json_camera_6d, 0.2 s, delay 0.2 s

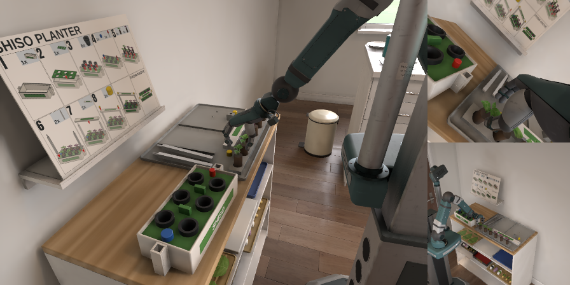R 81 6 926, -4 84 54, -93 -22 28, 45, tips 15 17 125, 21 77 126, 4 77 125. Base. Camera 1438, -4 -86 -51
{"arm": {"position": [0.081, 0.006, 0.926], "rotation": [-0.355, 0.488, -0.797, -0.934, -0.225, 0.278], "gripper": 0.045, "thumb": [0.015, 0.017, 0.125], "index": [0.021, 0.077, 0.126], "middle": [0.004, 0.077, 0.125]}, "base": [0.000, 0.000, 0.000]}

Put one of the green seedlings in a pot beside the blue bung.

{"arm": {"position": [0.083, 0.038, 0.945], "rotation": [-0.354, 0.487, -0.799, -0.934, -0.224, 0.277], "gripper": 0.036, "thumb": [0.015, 0.022, 0.125], "index": [0.021, 0.072, 0.126], "middle": [0.004, 0.072, 0.125]}, "base": [0.000, 0.000, 0.000]}
